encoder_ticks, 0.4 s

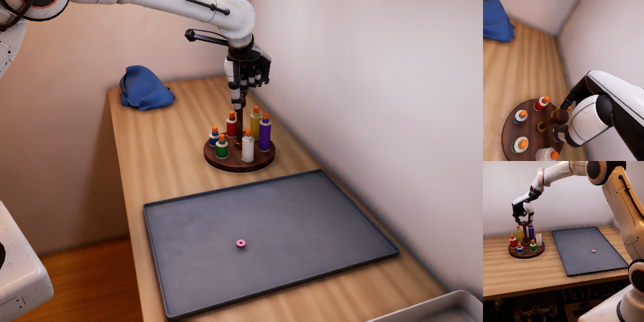R joints 2 36 73 16 50 -65, 804 65 173, 0 0 -100, 84 54 0, 19, tips 21 38 176, 22 95 178, 10 63 99, -14 59 88, -31 58 79. Torso joints 521. Base. Camera 112 -676 603, 58 62 -53, 73 -68 1
2073,2463,2873,2234,2622,1312,19,21,38,176,22,95,178,10,63,99,-14,59,88,-31,58,79,521,0,0,2048

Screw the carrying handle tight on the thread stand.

2072,2463,2872,2232,2623,1314,10,-2,46,176,43,87,178,10,63,98,-14,59,88,-31,58,78,521,0,0,2048
